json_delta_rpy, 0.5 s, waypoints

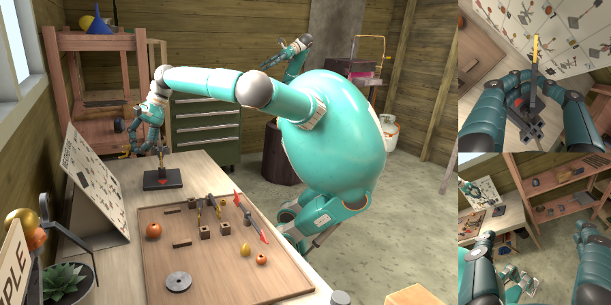R 286 -295 361, 70 51 -50, 48 -85 -21, 126, tips 0 -75 146, 12 74 147, -12 74 147. L 542 498 180, 35 29 -89, 93 -20 30, 4, tips 0 10 145, 12 -11 146, -12 -11 146. Base. Camera 20 1261 525, 26 -89 -37, -96 -29 2

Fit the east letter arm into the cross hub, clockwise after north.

{"right": {"position": {"x": -0.2, "y": 0.0, "z": 0.0}}, "left": {"position": {"x": 29.8, "y": -63.3, "z": 7.9}, "rotation": {"roll": 0.6, "pitch": 14.1, "yaw": -31.9}, "grip": 0.00, "thumb": {"thumb_x": 0.0, "thumb_y": -20.2, "thumb_z": -10.8}, "index": {"index_x": 0.0, "index_y": 15.5, "index_z": -7.1}, "middle": {"middle_x": 0.0, "middle_y": 15.7, "middle_z": -7.1}}, "base": {"forward": -0.1, "left": -0.3, "turn_left": 0.0}}
